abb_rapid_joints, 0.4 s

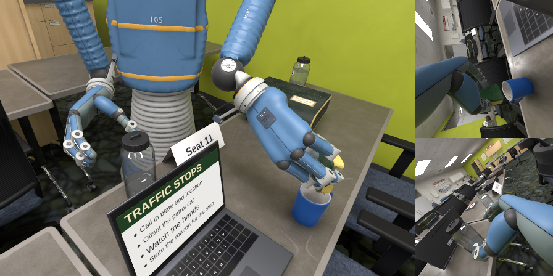R joints 109 -2 14 112 6 75 61, 750 -86 127, 64 64 -42, 71 -71 0, 120, tips 26 1 198, 37 147 200, 7 147 199, -22 149 194. L joints 104 13 33 66 -127 -65 52, 929 439 192, 6 87 -49, -100 7 0, 45, tips 27 -36 198, 42 -106 200, 11 -107 201, -18 -65 104. Torso joints 266. Camera 1342 104 559, -82 11 -57, 9 99 7
T_ROB_R: MoveAbsJ [108.5,-2.3,14.1,112.2,5.6,74.8,61.3], vmax, fine, tool0;
T_ROB_R: g_MoveTo 120.0;
T_ROB_R: Set_thumb [26.5,1.4,198.1];
T_ROB_R: Set_index [37.2,147.3,199.8];
T_ROB_R: Set_middle [6.7,147.4,199.1];
T_ROB_R: Set_ring [-21.7,148.6,193.8];
T_ROB_L: MoveAbsJ [103.8,12.5,32.9,65.5,-126.9,-64.9,52.1], vmax, fine, tool0;
T_ROB_L: g_MoveTo 44.9;
T_ROB_L: Set_thumb [26.5,-35.7,198.3];
T_ROB_L: Set_index [42.1,-105.6,199.8];
T_ROB_L: Set_middle [11.4,-107.4,200.5];
T_ROB_L: Set_ring [-18.3,-65.0,104.2];
Set_torso [266.2];

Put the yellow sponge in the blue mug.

T_ROB_R: MoveAbsJ [108.5,-2.2,14.1,112.2,5.5,74.8,61.4], vmax, fine, tool0;
T_ROB_R: g_MoveTo 120.4;
T_ROB_R: Set_thumb [27.1,0.8,198.3];
T_ROB_R: Set_index [37.2,147.5,199.8];
T_ROB_R: Set_middle [6.8,147.6,199.1];
T_ROB_R: Set_ring [-21.7,148.8,193.8];
T_ROB_L: MoveAbsJ [103.7,12.5,32.3,65.9,-128.6,-64.1,52.9], vmax, fine, tool0;
T_ROB_L: g_MoveTo 30.0;
T_ROB_L: Set_thumb [26.9,-40.8,197.8];
T_ROB_L: Set_index [41.7,-103.3,199.1];
T_ROB_L: Set_middle [11.2,-104.3,199.1];
T_ROB_L: Set_ring [-18.3,-64.9,103.6];
